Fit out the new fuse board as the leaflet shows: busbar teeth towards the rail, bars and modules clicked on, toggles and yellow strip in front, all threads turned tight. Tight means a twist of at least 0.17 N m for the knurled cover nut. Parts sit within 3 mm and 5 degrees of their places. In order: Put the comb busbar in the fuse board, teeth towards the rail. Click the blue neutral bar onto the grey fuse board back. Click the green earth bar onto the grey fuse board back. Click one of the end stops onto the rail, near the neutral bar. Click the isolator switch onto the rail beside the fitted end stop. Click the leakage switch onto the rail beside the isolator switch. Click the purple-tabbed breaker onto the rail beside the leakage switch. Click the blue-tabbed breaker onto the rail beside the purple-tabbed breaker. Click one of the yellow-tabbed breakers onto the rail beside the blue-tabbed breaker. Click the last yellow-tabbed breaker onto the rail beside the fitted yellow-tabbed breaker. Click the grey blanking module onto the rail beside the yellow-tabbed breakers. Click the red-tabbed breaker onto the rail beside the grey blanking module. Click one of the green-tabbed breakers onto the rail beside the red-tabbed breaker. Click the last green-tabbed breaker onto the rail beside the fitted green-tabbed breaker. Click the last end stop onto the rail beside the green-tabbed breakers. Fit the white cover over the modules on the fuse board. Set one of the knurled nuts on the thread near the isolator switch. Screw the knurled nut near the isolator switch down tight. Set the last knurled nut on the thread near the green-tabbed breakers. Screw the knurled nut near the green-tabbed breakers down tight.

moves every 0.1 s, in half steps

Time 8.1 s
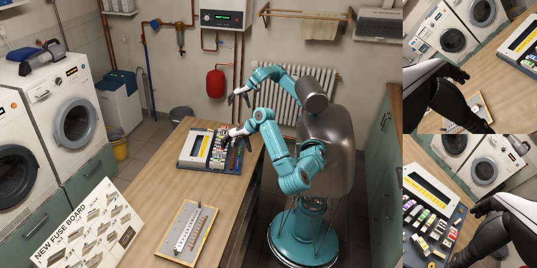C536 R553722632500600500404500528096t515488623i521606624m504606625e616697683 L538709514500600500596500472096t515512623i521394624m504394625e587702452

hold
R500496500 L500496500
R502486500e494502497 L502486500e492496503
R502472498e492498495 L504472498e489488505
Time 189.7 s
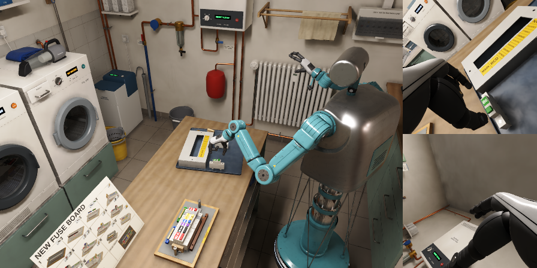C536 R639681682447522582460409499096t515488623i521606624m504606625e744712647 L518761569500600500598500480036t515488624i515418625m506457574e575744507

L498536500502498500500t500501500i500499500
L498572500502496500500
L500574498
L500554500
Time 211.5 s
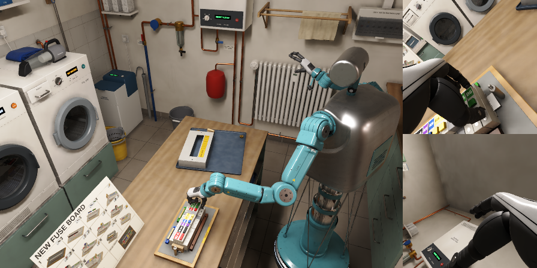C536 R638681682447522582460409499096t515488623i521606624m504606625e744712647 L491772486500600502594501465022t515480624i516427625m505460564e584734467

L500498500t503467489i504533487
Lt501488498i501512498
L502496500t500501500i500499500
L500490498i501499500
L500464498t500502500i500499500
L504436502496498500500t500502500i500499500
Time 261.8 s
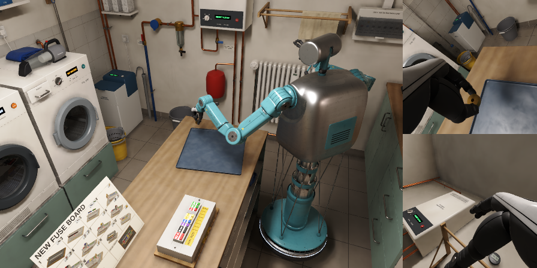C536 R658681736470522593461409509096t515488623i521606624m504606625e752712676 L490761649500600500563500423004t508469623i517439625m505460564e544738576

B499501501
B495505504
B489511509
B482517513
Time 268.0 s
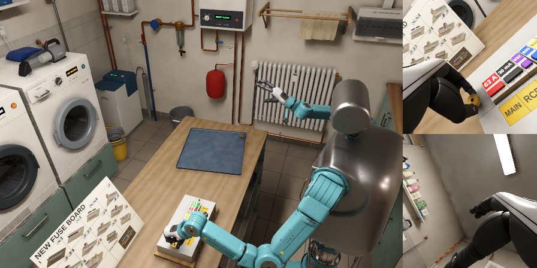C536 R576681590429522567461409489096t515488623i521606624m504606625e687712583 L471768432499600500593501464004t507468623i517439625m505460564e556741395

hold
hold
L500506502
L500508502
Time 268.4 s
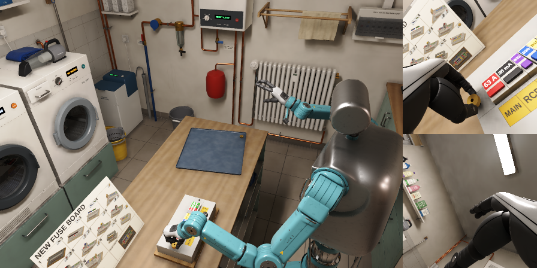C536 R576681590429522567461409489096t515488623i521606624m504606625e687712583 L471768432499600500593501464004t507468623i517439625m505460564e556741395

L500508500
L502504498
hold
hold
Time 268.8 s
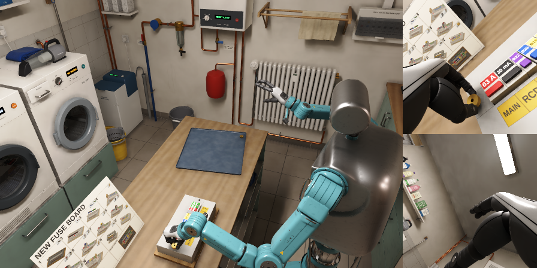C536 R576681591429522567461409489096t515488623i521606624m504606625e687712583 L471769433499600501593501464004t507468623i517440625m505460564e557741395

Lt507478493i502522491
Lt500499500i500501500
Lt500501500i501499500
Lt500501500i501499500
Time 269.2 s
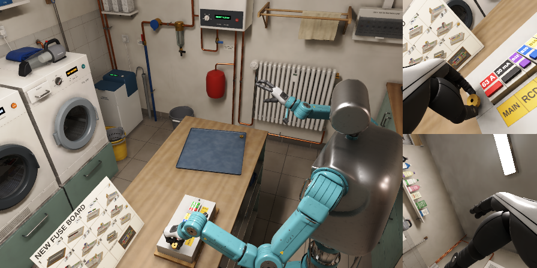C536 R576681591429522567461409489096t515488623i521606624m504606625e687712583 L471769433499600501593501464007t506470623i517437626m505460564e557741395

Lt501502500i501499500
Lt501502500i501499500
Lt504508500i500492499m500499504
Lt506509501i499488499m501498507
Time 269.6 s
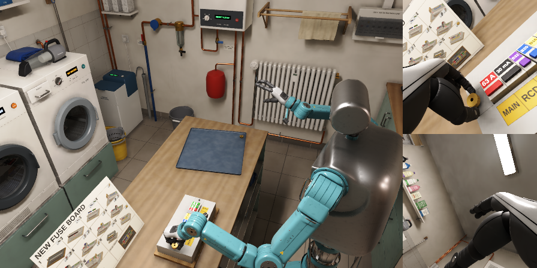C536 R576681590429522567461409489096t515488623i521606624m504606625e687712583 L471770432500600500593501464014t508475623i517432625m505459566e557741395

Lt506507501i498490499m501498507
Lt505503501i499497500m501498505
Lm500498504
hold
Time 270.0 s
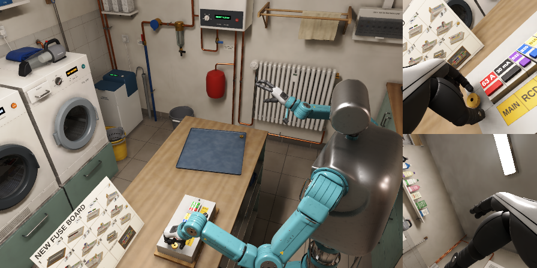C536 R576681590429522567461409489096t515488623i521606624m504606625e687712583 L471769432500600500593501464023t514480624i516426625m506457573e557741395

Lt501500500i499501500
hold
hold
Lm499503490
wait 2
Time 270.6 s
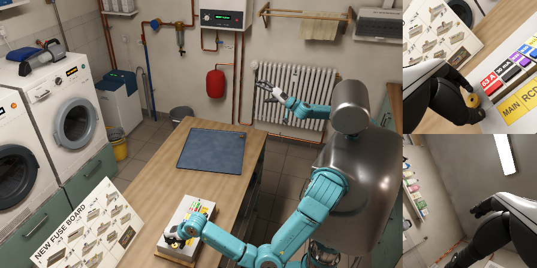C536 R576681590429522567461409489096t515488623i521606624m504606625e687712583 L471769432499600500593501464022t515480624i515427625m505459567e557741395

hold
hold
hold
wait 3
L504502486
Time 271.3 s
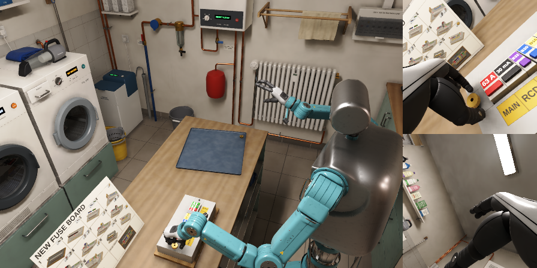C536 R576681590429522567461409489096t515488623i521606624m504606625e687712583 L471769432500600500593501464022t515480624i515427625m505459564e557741395

L509504475
L511502487
L513500505
L514500516
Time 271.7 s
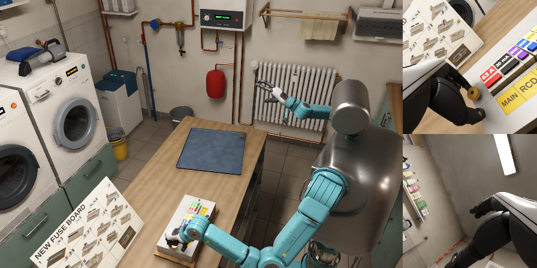C536 R576681590429522567461409489096t515488623i521606624m504606625e687712583 L473770430499600500593501464023t515480624i514424625m505459564e559742393

L518502518500500498500i501502500
L523502515
L525502507
L524502499
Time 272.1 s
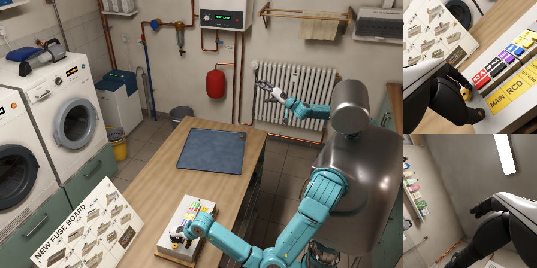C536 R576681591429522567461409489096t515488623i521606624m504606625e687712583 L477770433500600501593501464024t515480624i515421626m505459564e561743393

L521500490
L516500482
L509500475
L499502470
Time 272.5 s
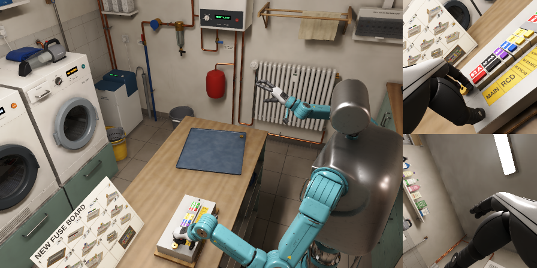C536 R576681591429522567461409489096t515488623i521606624m504606625e687712583 L481770431500600501593500463022t515480624i518425625m505459564e564744391

L492502467
L483502470
L476504481
L475502493
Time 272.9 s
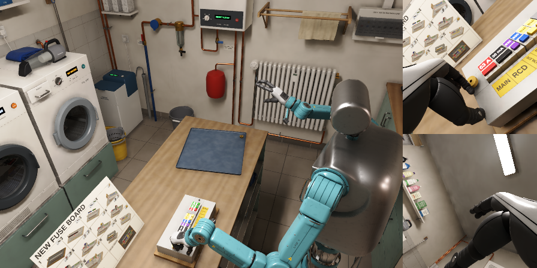C536 R576681590429522567461409489096t515488623i521606624m504606625e687712583 L478770425500600501593500464018t515480624i516434624m505459564e563742389

L475502503
L477502512
L482502520
L491502527
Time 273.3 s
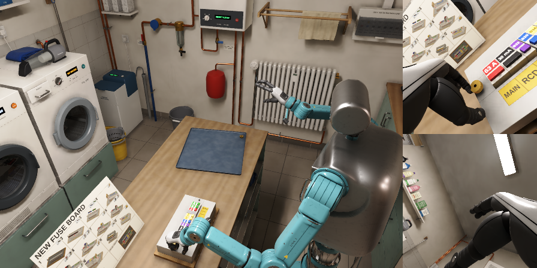C536 R576681590429522567461409489096t515488623i521606624m504606625e687712583 L473770427500600500594500465021t515480624i514428625m505459564e560741391

L499500530
L509500529
L516500522
L521502514
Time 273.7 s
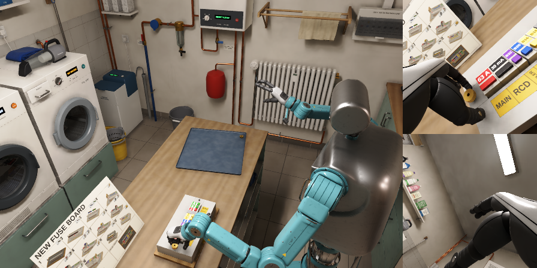C536 R576681591429522567461409489096t515488623i521606624m504606625e687712583 L475770432500600500593500465024t515480624i514422625m505459564e559742393

L523502507
L524502499
L521500490
L516500482
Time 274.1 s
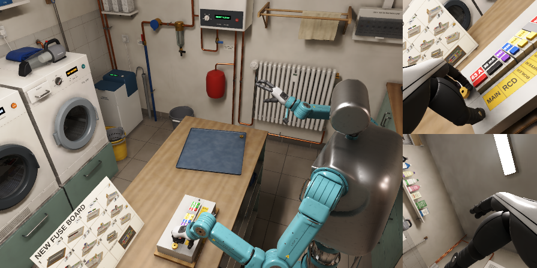C536 R576681591429522567461409489096t515488623i521606624m504606625e687712583 L479770432500600501593500464024t515480624i516422626m505459564e563744392

L509500475
L501502470
L492502467
L483502472
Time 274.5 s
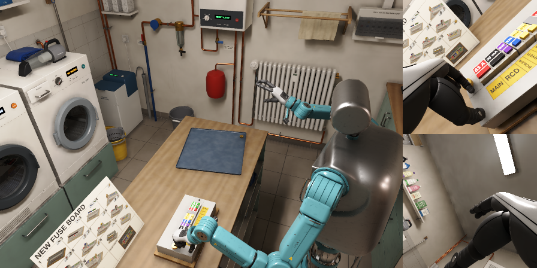C536 R576681590429522567461409489096t515488623i521606624m504606625e687712583 L480770427500600501593500464019t515480624i517432625m505459564e564743389

L478502483
L475502493
L474502501
L477502512
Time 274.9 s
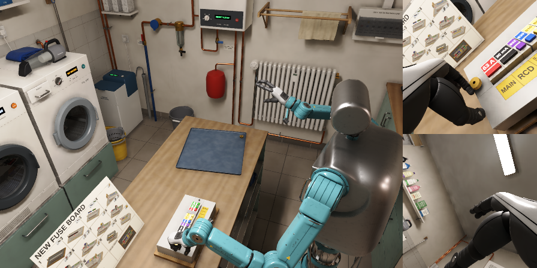C536 R576680590429522567461409489096t515488623i521606624m504606625e687712583 L475770425500600500593500465018t515480624i515434624m505459564e561742389

L482502520
L489502527
L499500532
L509500529
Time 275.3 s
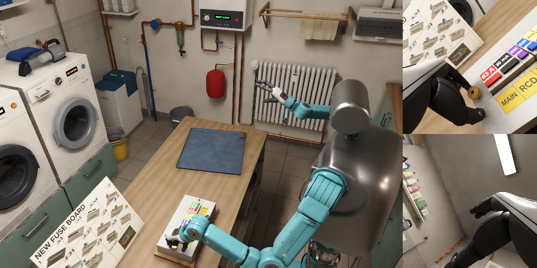C536 R576681591429522567461409489096t515488623i521606624m504606625e687712583 L473770430500600500594500465023t515480624i514423625m505459564e559741392

L516500522
L521502514
L523502507
L524502499
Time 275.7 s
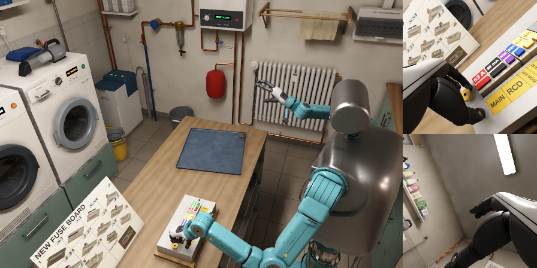C536 R576681591429522567461409489096t515488623i521606624m504606625e687712583 L477770433500600501593500464024t515480624i515422626m505459564e561743393

L521500490
L516502482
L509502475
L501500470
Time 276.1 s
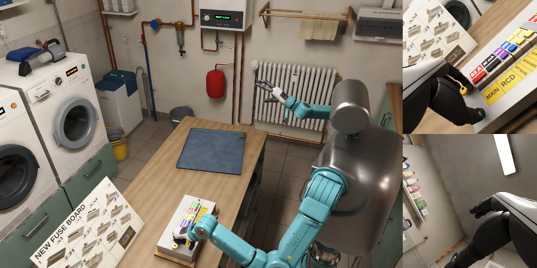C536 R576681591429522567461409489096t515488623i521606624m504606625e687712583 L481770431500600501593500463022t515480624i518425626m505459564e564744390

L492500467
L483500472
L478502483
L475502493
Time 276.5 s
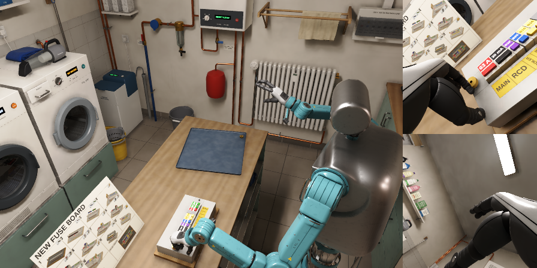C536 R576681590429522567461409489096t515488623i521606624m504606625e687712583 L478770426500600501593500464018t515480624i516433624m505459564e563742388

L476502501
L477502512
L482502520
L489502527
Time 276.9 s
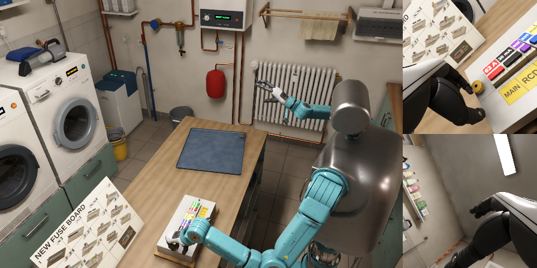C536 R576681590429522567461409489096t515488623i521606624m504606625e687712583 L473770427500600500594500465020t515480624i514429625m505459564e560741390

L499502530
L504500523
hold
hold
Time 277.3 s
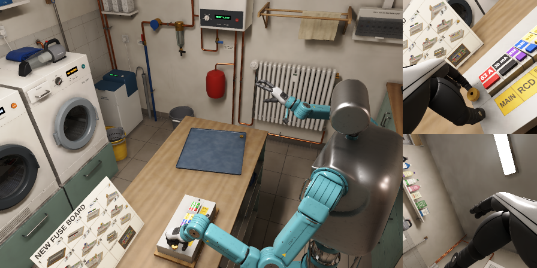C536 R576681590429522567461409489096t515488623i521606624m504606625e687712583 L473770430500600500594500465023t515480624i514423625m505459564e559741393

hold
L507502509
L514500516
L521500514
